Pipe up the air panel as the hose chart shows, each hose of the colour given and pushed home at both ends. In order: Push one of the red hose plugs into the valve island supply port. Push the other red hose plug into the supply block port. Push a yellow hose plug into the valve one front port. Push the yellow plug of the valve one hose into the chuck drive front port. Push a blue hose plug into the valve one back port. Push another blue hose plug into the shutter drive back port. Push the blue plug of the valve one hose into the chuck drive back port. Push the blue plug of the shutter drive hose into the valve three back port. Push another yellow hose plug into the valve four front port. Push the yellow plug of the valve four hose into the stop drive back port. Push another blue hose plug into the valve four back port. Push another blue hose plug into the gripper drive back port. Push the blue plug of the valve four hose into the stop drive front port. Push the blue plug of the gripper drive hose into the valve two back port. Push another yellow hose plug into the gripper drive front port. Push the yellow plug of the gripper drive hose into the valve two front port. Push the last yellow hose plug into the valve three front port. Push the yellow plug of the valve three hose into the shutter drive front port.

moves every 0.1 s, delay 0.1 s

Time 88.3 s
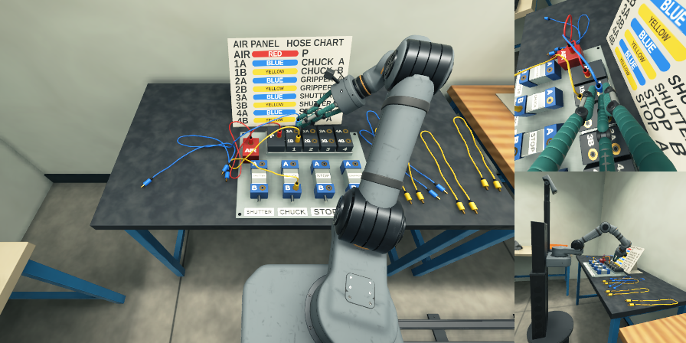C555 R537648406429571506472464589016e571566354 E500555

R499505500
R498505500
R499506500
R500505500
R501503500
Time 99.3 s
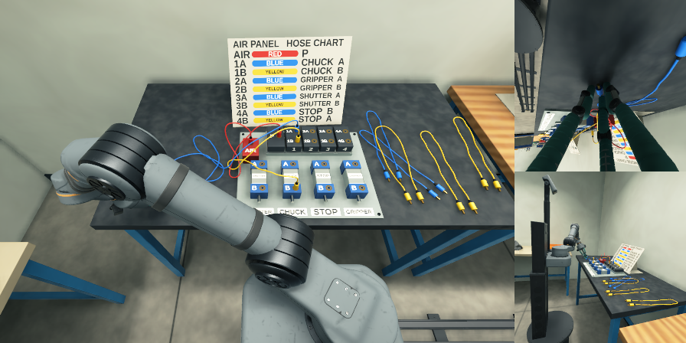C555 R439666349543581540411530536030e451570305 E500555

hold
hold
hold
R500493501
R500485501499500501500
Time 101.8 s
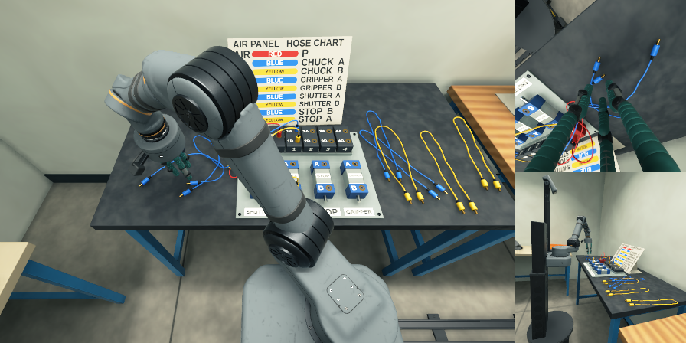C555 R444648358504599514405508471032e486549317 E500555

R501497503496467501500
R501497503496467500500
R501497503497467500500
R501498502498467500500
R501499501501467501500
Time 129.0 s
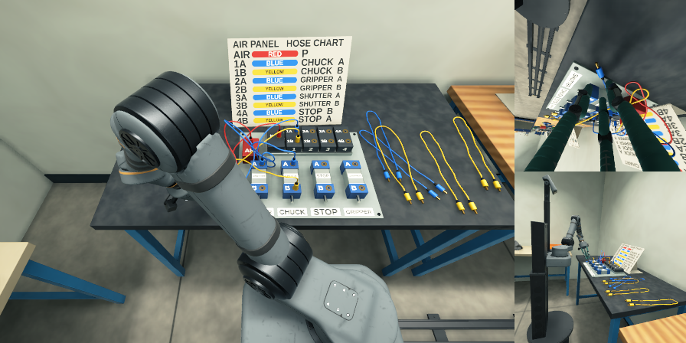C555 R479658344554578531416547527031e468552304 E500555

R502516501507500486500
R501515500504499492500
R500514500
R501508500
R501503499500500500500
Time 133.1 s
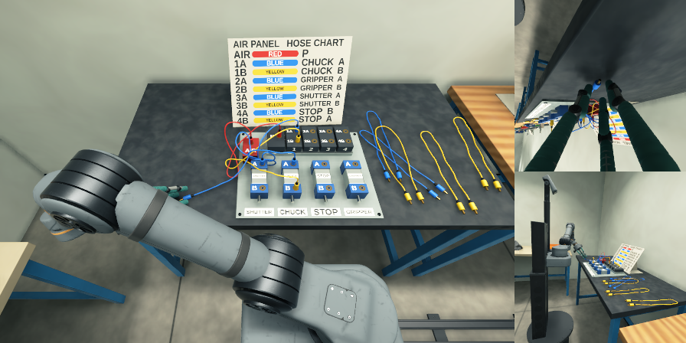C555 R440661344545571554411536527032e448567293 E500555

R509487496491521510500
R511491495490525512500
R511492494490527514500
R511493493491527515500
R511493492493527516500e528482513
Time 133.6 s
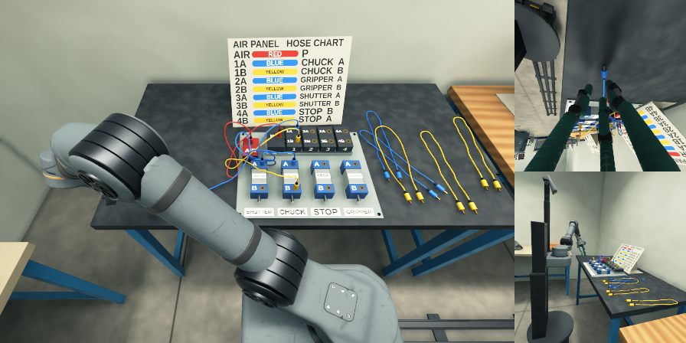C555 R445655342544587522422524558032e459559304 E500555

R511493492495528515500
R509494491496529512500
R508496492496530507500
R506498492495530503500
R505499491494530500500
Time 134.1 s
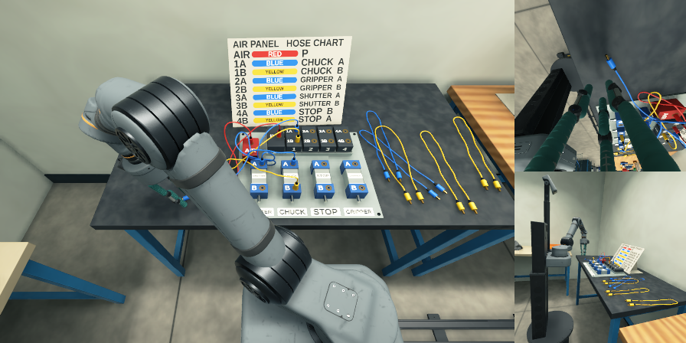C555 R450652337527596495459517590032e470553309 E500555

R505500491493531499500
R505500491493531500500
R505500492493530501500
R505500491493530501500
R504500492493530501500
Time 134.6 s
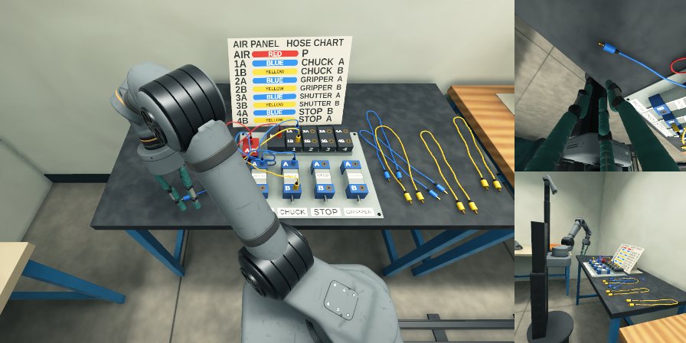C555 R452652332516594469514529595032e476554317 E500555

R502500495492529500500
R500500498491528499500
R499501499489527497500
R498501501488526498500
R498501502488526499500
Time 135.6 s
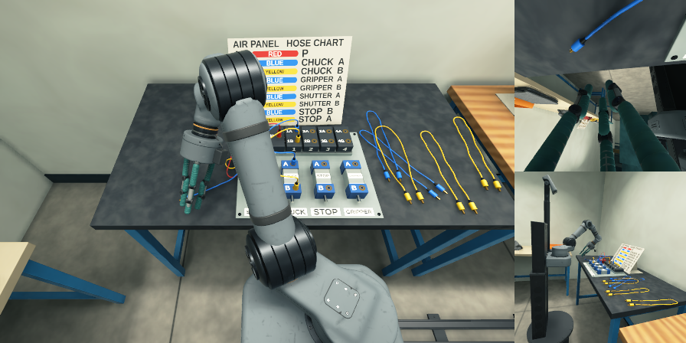C555 R451653332468574441583552520032e491559335 E500555

R493502511490528497500
R492503513491528497500
R491504515491527497500
R491504516492526496500
R491504516494524495500
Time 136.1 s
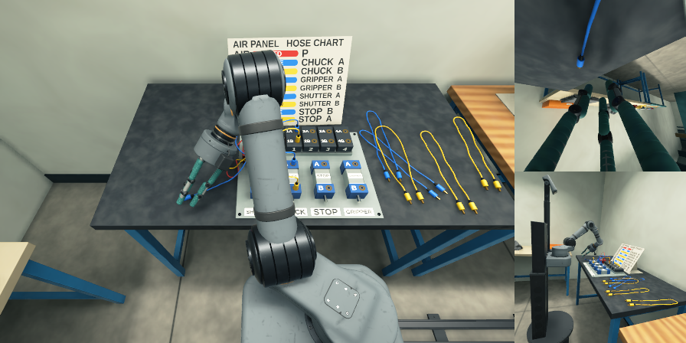C555 R447654339442566452582547466032e498561337 E500555

R492504515496520494500
R493504513498516494500
R495504511499512495500
R497503507499508497500
R498501504499504498500
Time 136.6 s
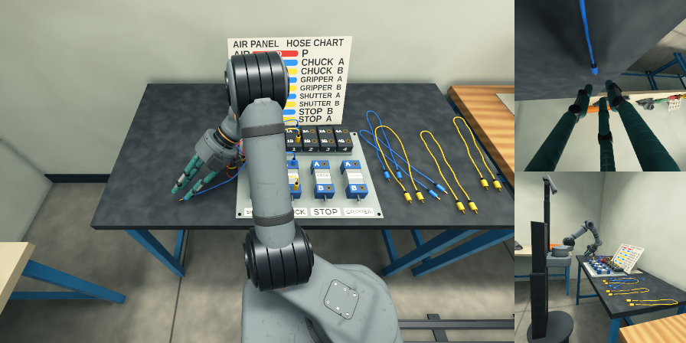C555 R444657346436569467570537439032e498559334 E500555

hold
hold
hold
R503507500501501500500e500504498
R506513501501503499500
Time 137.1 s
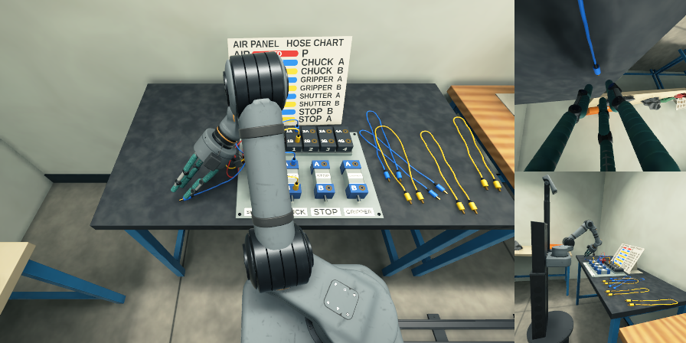C555 R443657347436570468569536437032e497560334 E500555

R506517501501503499500
R505518502501502499500
R503516502
R501511501
R500506500
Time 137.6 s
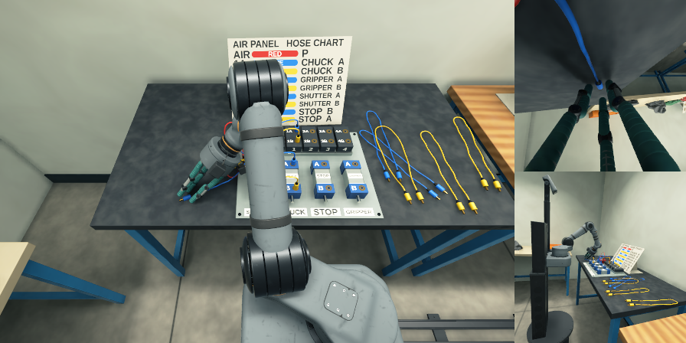C555 R446666347435571471568536435032e498564337 E500555

hold
hold
R501504500500501499490
R501504501500500500490
R501504501500500500490
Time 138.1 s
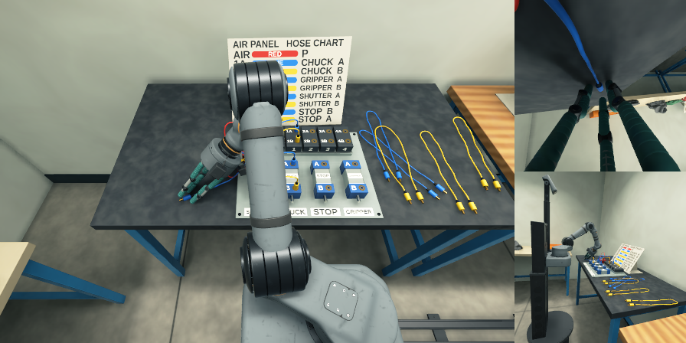C555 R446666347435570471567536435027e498564338 E500555

R500503502501500499490
R499502502501500499478
hold
hold
hold
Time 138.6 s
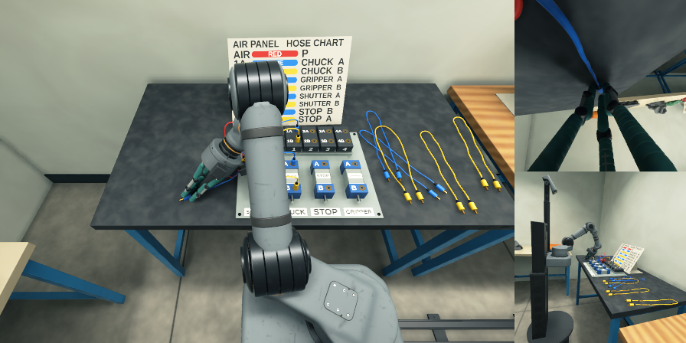C555 R446666347435571471567535435017e498565337 E500555

R501493500500495500500
R502485500500489500500
R503476500500483500500
R506468499500477500500
R511463500502472498500
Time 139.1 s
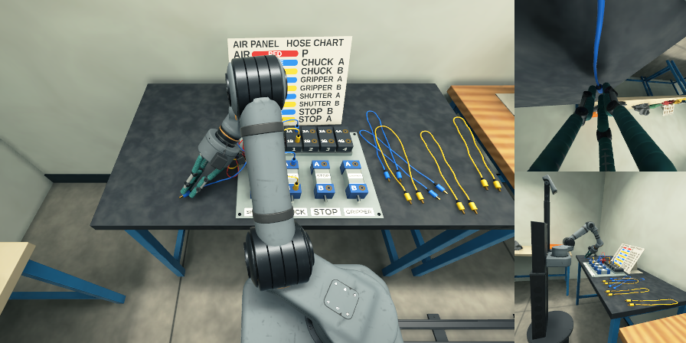C555 R448657347445572457581535454016e497562338 E500555

R516460502504469496500
R520460503506468495500
R522461503508468495500
R524462504509468495500
R527464504511469496500
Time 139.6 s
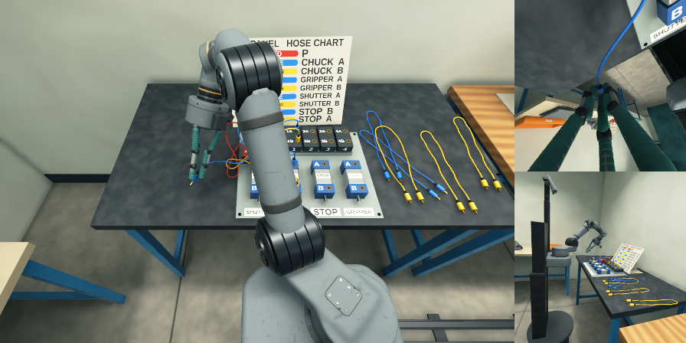C555 R459635349482583447595529512016e494557337 E500555

R533469506514470497500
R541474508516471498500
R548480510519472500500
R553484512521474502500
R556486513521474504500
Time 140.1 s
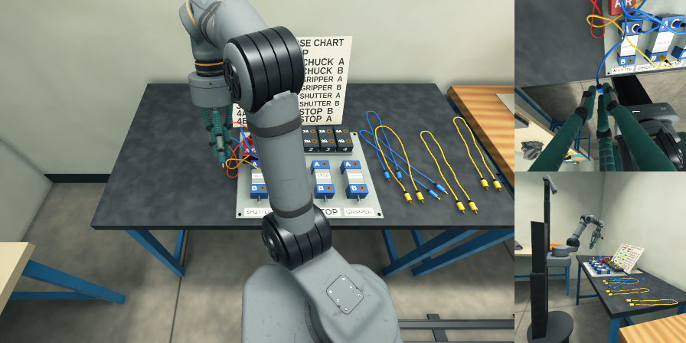C555 R482622354504597475575514565016e504544320 E500555

R557487515520475506500
R556491520518477507500
R555495526516478508500
R553499532514481508500
R551501535512484508500
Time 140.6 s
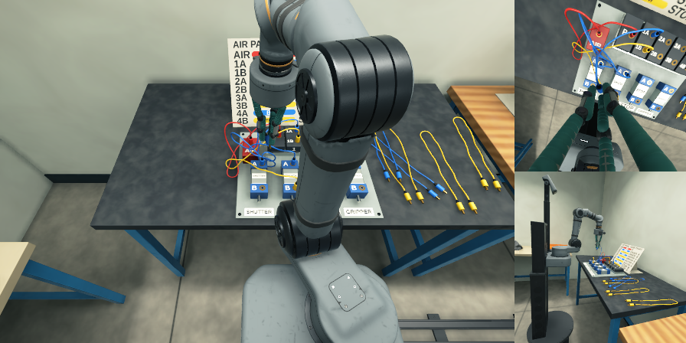C555 R511618367494599508540495592016e524538303 E500555

R549503536511484509500
R549503537511484510500
R550502537510484510500
R550502537509484511500
R549503538509485511500
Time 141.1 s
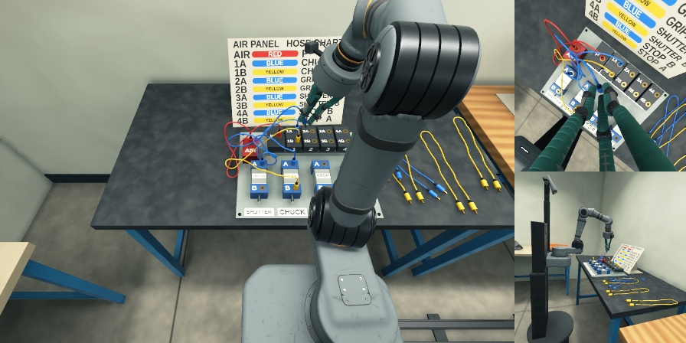C555 R539619386472594519513484598016e545539316 E500555

R548505537509485512500
R545513535508484514500
R541523532508485515500
R529535523507489515500
R516541512506492513500
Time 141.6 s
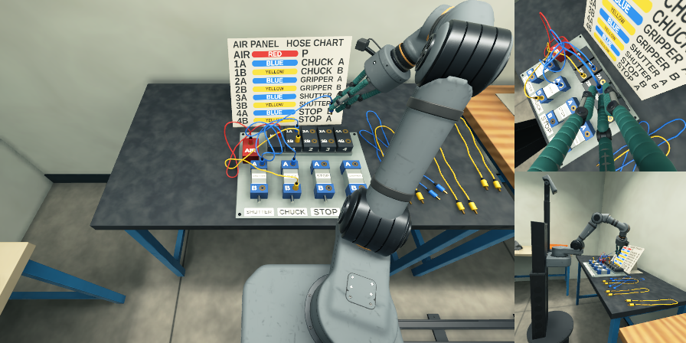C555 R561630403444581519491471595016e575553338 E500555

R508538506505495510500
R504532504503496508500
R503525503502497506500
R502518502501498504500
R501509500
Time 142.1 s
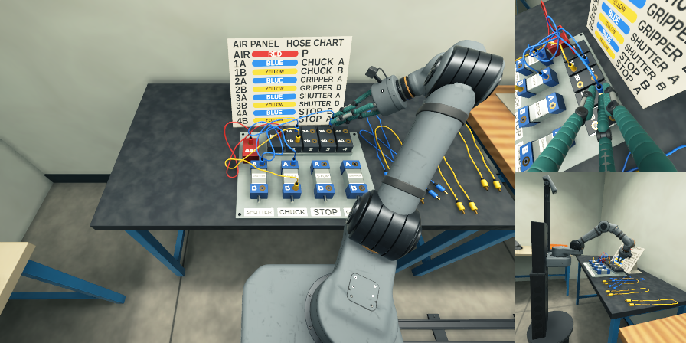C555 R565646405432571518489465593016e587566347 E500555

hold
hold
R499500500500500500500
hold
R500500500
hold
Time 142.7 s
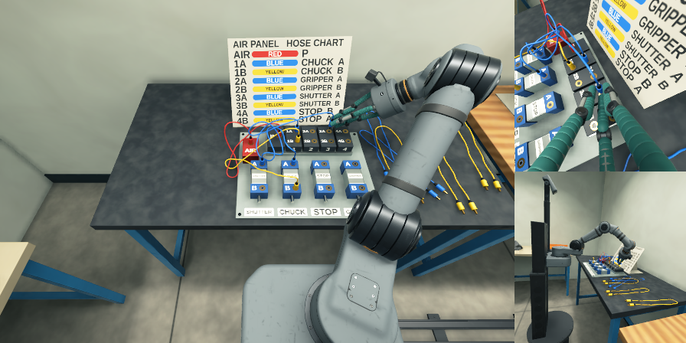C555 R565646405432571519488464593016e588566347 E500555

hold
R501504500
R502508500
R501508500
R501506500
R499505500
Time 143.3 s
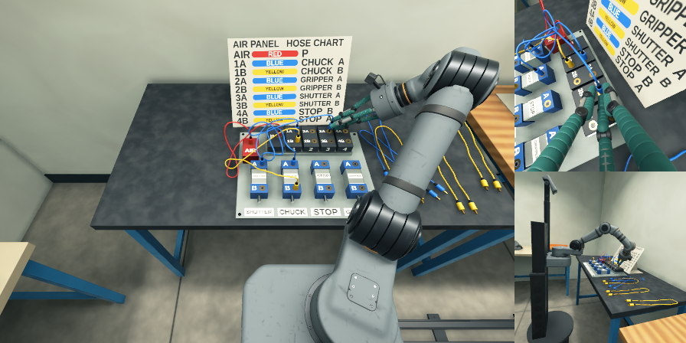C555 R565649405432571519489465593016e588568348 E500555

R499505500
R499506500
R499507500
R500506500
hold
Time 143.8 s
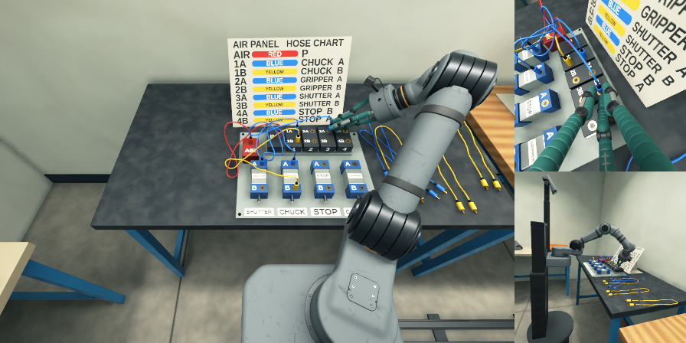C555 R565651405431570519489464593016e589569349 E500555

hold
R499502500497500489500
R499502500494500479500
R499502499492499471500
R501502499491499469500
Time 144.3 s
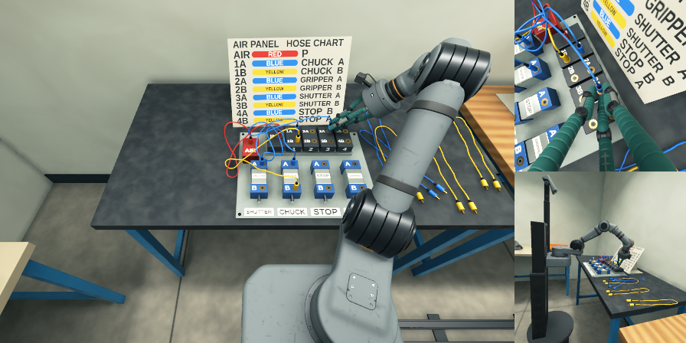C555 R565650405451586514481474595016e577561348 E500555

R501503499491500471500
R501505500493500475500
R502509500497500488500
R503513500500500501500
R504516500500500505500
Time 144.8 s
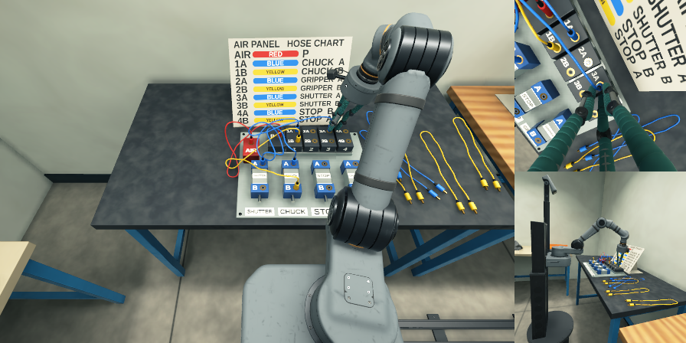C555 R565650406478597508476487596016e564557349 E500555

R502518500
hold
hold
R501510500
R501506500
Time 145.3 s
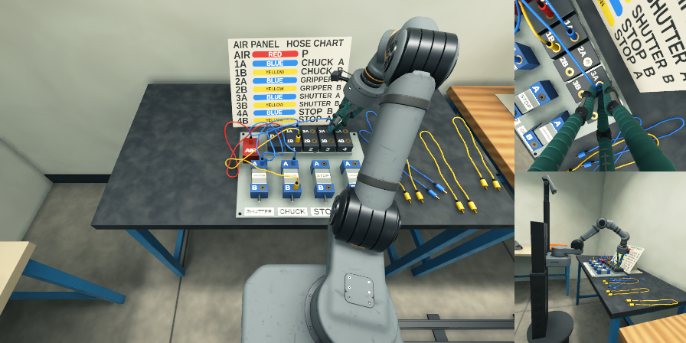C555 R565651406475597508477486596016e565558349 E500555

hold
hold
R501503500
R501502500499499499510
hold
R500501500
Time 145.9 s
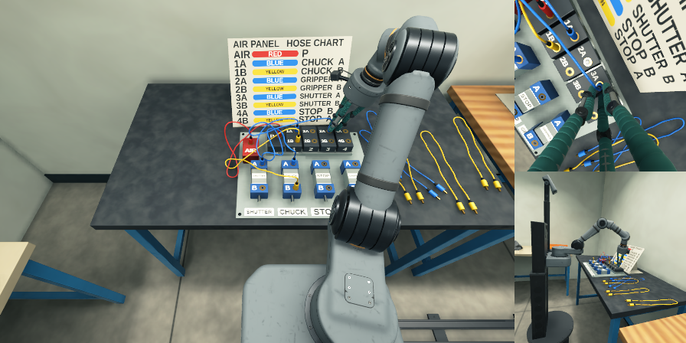C555 R565651405476597506476488596020e565558349 E500555

hold
R500498500
R502492499
R503484499500500500505
R502474499
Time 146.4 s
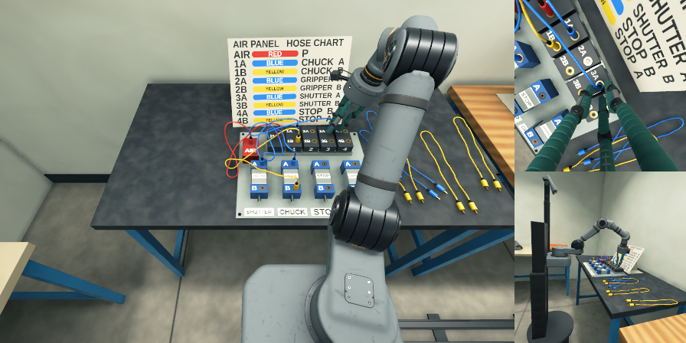C555 R566649405477597506475488596026e565557347 E500555

R501467500
R500464500
R498463500
R497468500
R498473500
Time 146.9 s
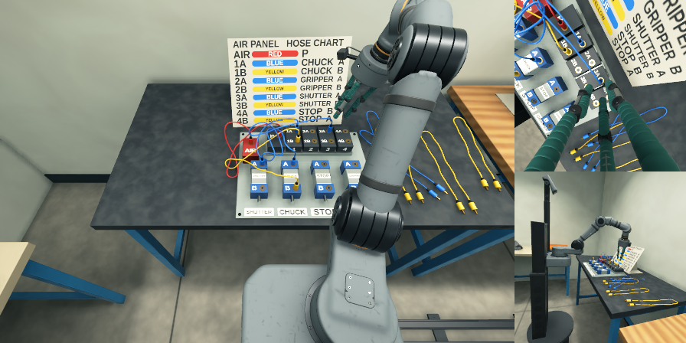C555 R565630405477597507476487596031e564554344 E500555

R499481501
R500487500
R500494500
R500498500
hold
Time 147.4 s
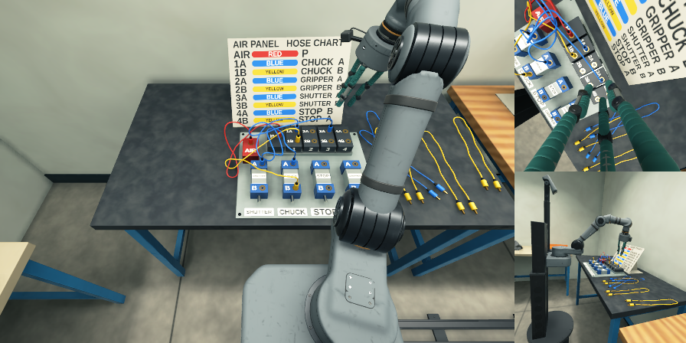C555 R565622405477597506476488596031e564554344 E500555

hold
B500498500
B500490500
B500479500
B500468500
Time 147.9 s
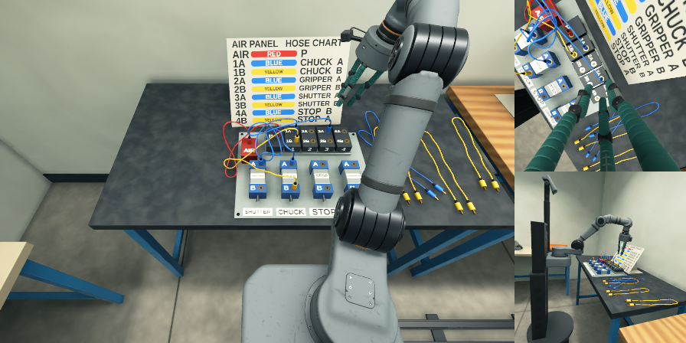C555 R565622405477597506475488596031e565554344 E500555

B500459500
R501500500 B500451500
B500444500
B500439499
B500435499
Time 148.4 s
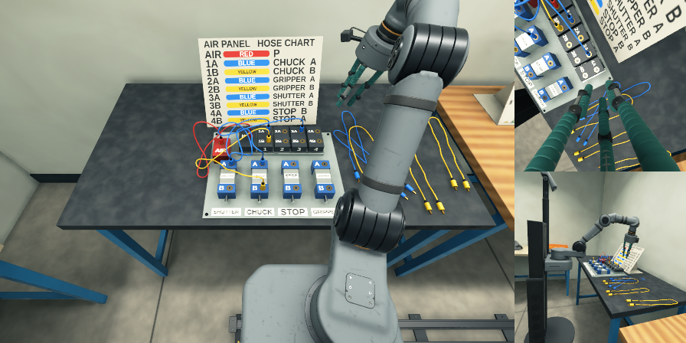C555 R565622405477597506475488596031e565554344 E500555

B500434500
B500434500
B500436500
B500439500
B500445500
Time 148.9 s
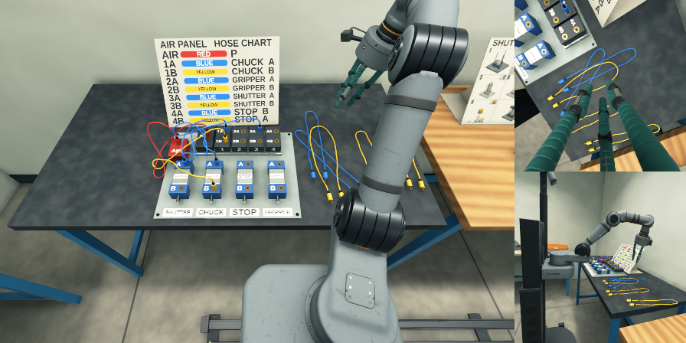C555 R565622405476597506476488596031e564554344 E500555

B500452499
B500460499
B500469500
B500479500
B500490500
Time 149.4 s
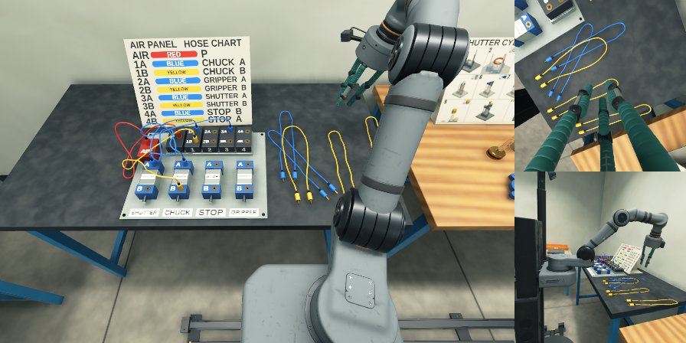C555 R565623405476597506476488596031e564554344 E500555

hold
hold
hold
hold
R496501492499504498500
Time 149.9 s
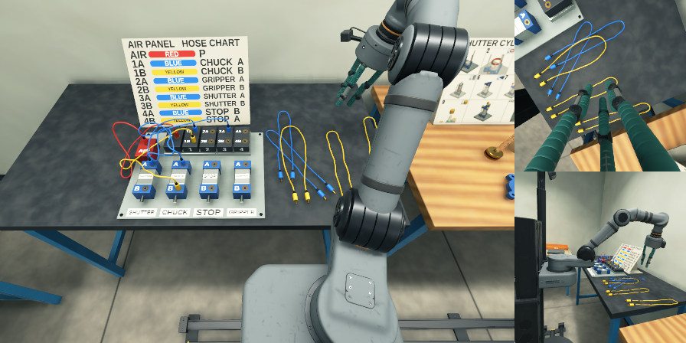C555 R565622405477597506475488596031e564554344 E500555

R489501482498509495500
R480501471497515492500
R476502463496519490500
R472503455493523488500
R469503450491527487500
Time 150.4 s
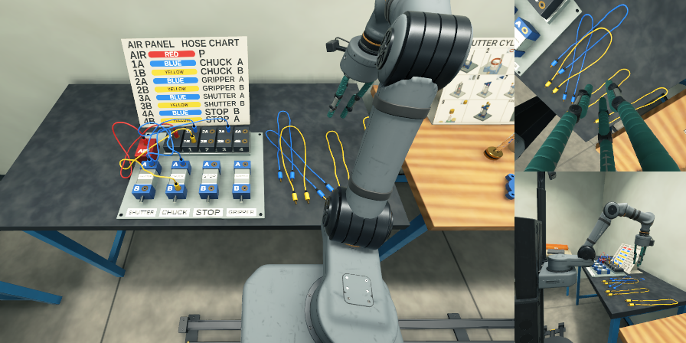C555 R554624388492600505504496600031e548543328 E500555

R467503448489528487500
R467503447487528488500
R467504447485528490500
R467507448485528491500
R470517454485527493500
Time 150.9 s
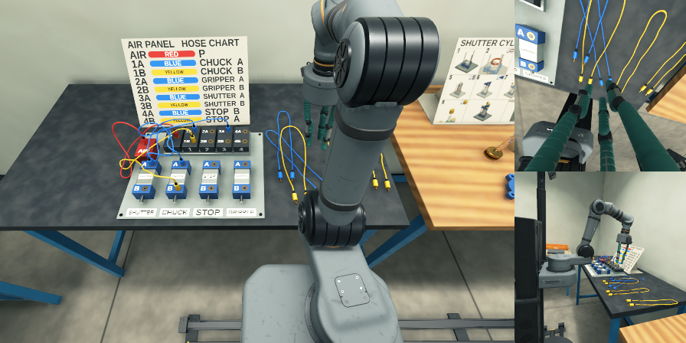C555 R536626360509598482554510583031e531540316 E500555

R474529461485525494500
R483539474488520496500
R490543486491514498500
R494539492494509500500
R496532495497507500500
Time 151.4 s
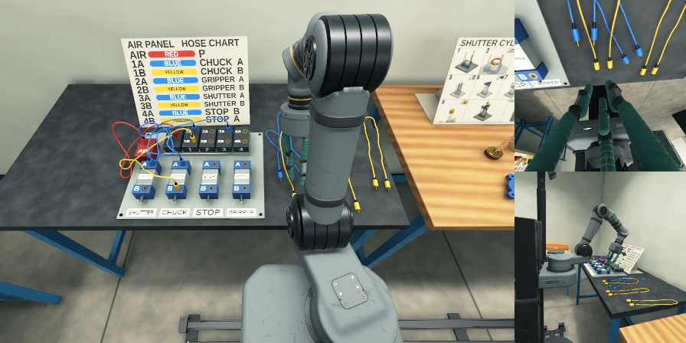C555 R527646347506592460579520558031e525544329 E500555

R497523496498505500500
R498515497499504500500
R499508499
hold
hold
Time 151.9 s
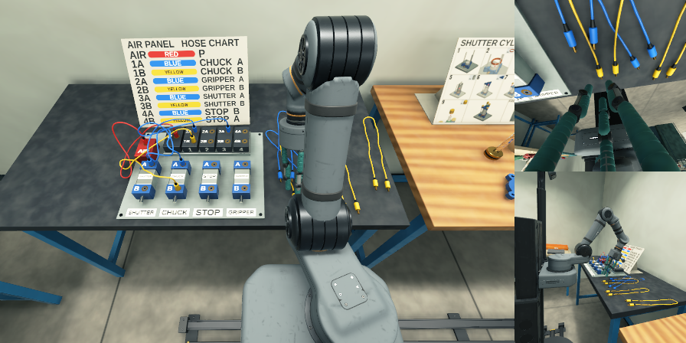C555 R526654346504591458583521552031e525547334 E500555

hold
R501504501495500500500
R501508502490500499500
R502513505485500499500
R502516505482500499500
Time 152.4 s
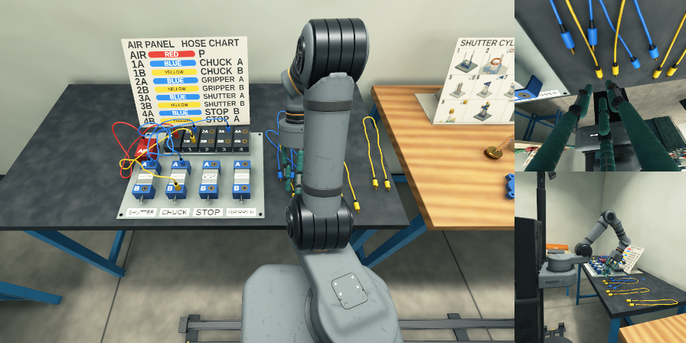C555 R527657347505584446583527549031e525553345 E500555

R502518504483500499500
R501518503486499499500
R501516501492500499500
R500513500
R500507499
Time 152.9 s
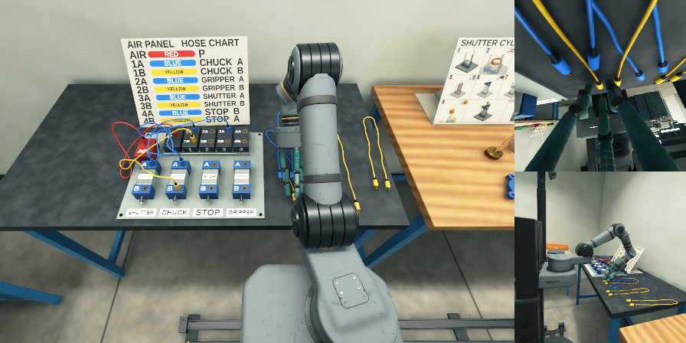C555 R528666348506570429583536542031e526570361 E500555

hold
hold
R500503500500500501490
R500503501500500501490
R500503501500500500490
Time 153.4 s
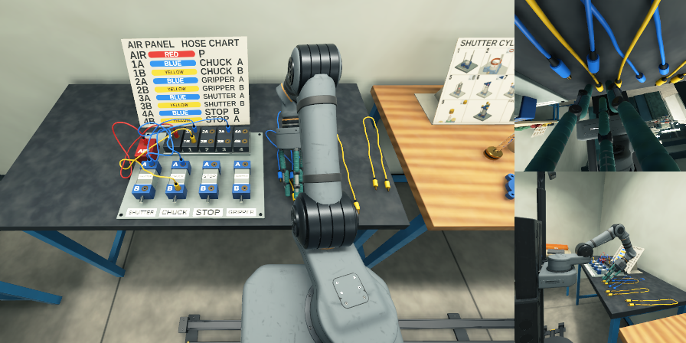C555 R528666349506570429583536542028e526570361 E500555

R498503500500500500472
hold
hold
R500500500
hold
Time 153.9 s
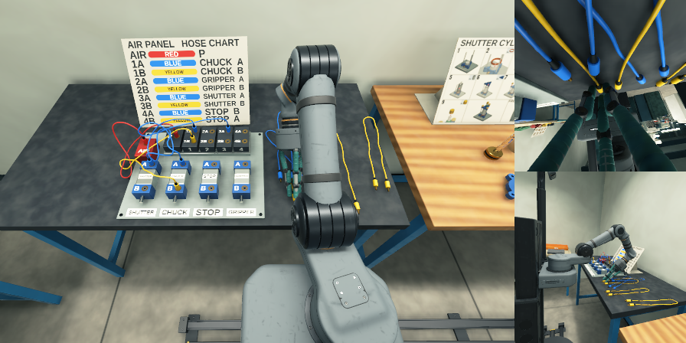C555 R527666348506570429583536542016e525571361 E500555

hold
hold
R500491500503497501500
R499480500505494501500
R499469500508491501500
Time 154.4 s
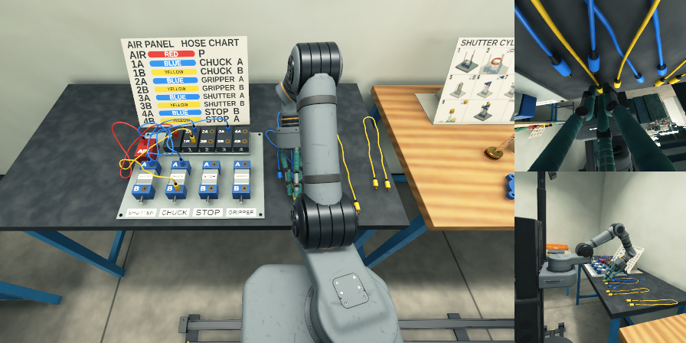C555 R527662349508574433581535547016e524565357 E500555

R499460500509489501500
R499451500511486502500
R499444500512484504500
R497442502514483505500
R495445506514481506500
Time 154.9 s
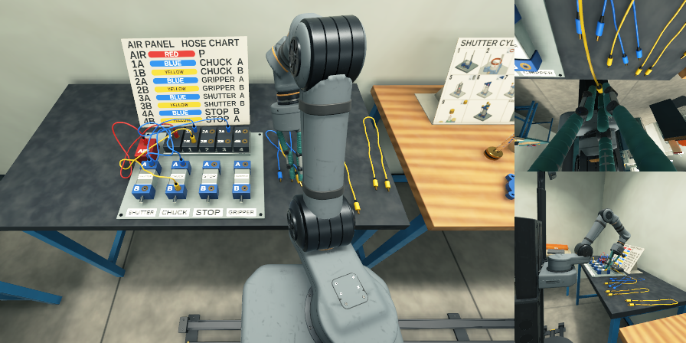C555 R527635350518589457563523574016e523544329 E500555

R488459514515478509500
R481475522516476511500
R477488529516476513500
R474495533516476516500
R474497534515475518500
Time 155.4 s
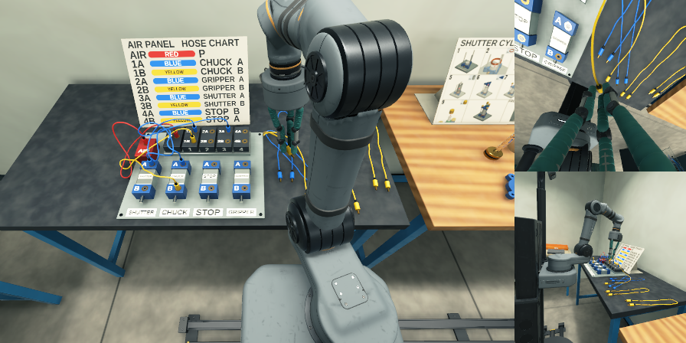C555 R517622362508599492521506598016e525539312 E500555

R474498534514475519500
R473498534513476521500
R473497535511476522500
R473497536508476523500
R474499536506475523500
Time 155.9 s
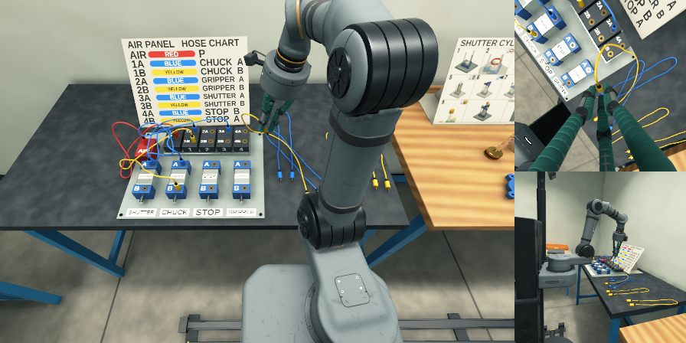C555 R502621380471595507476486596016e533540318 E500555

R475508533504475524500
R478518529503477524500
R485531521501481521500
R492540513500485517500
R496539507500488513500
